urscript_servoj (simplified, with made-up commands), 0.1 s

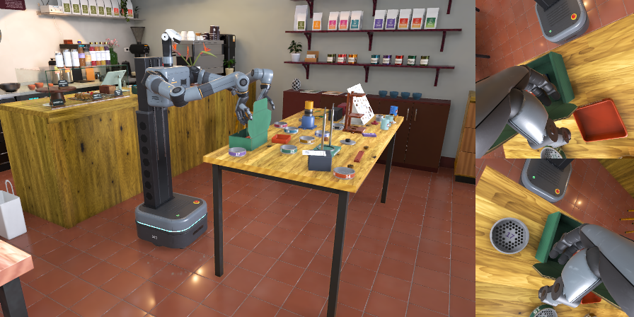R joints 67 35 -39 72 76 -100 -119, 693 -149 193, 57 -1 -82, -75 40 -52, 50, tips 17 14 124, 27 80 125, 6 80 124, -16 80 121. L joints 67 36 -40 72 77 -99 -120, 696 153 194, 59 0 -81, 74 39 54, 49, tips 17 -14 123, 27 -80 124, 6 -80 125, -16 -81 121. Torso joints 632. Base. Camera 1518 -1898 615, -43 85 -32, 89 45 0
right: servoj([1.1652, 0.6094, -0.6807, 1.2525, 1.3262, -1.7515, -2.0690])
right: rq_move(123)
right: set_thumb([0.017, 0.014, 0.124])
right: set_index([0.027, 0.080, 0.125])
right: set_middle([0.006, 0.080, 0.124])
right: set_ring([-0.016, 0.080, 0.121])
left: servoj([1.1652, 0.6341, -0.6948, 1.2638, 1.3403, -1.7258, -2.0890])
left: rq_move(124)
left: set_thumb([0.017, -0.014, 0.123])
left: set_index([0.027, -0.080, 0.124])
left: set_middle([0.006, -0.080, 0.125])
left: set_ring([-0.016, -0.081, 0.121])
set_torso([0.632])
set_base([0.000, 0.000, 0.0000])

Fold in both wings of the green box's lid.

right: servoj([1.1377, 0.5996, -0.6786, 1.2457, 1.3115, -1.7071, -2.0498])
right: rq_move(138)
right: set_thumb([0.017, 0.018, 0.124])
right: set_index([0.027, 0.076, 0.125])
right: set_middle([0.006, 0.077, 0.124])
right: set_ring([-0.016, 0.076, 0.121])
left: servoj([1.1339, 0.6248, -0.6872, 1.2604, 1.3325, -1.6842, -2.0651])
left: rq_move(123)
left: set_index([0.027, -0.080, 0.125])
left: set_middle([0.006, -0.079, 0.125])
left: set_ring([-0.016, -0.080, 0.121])
set_base([0.000, 0.000, -0.0003])
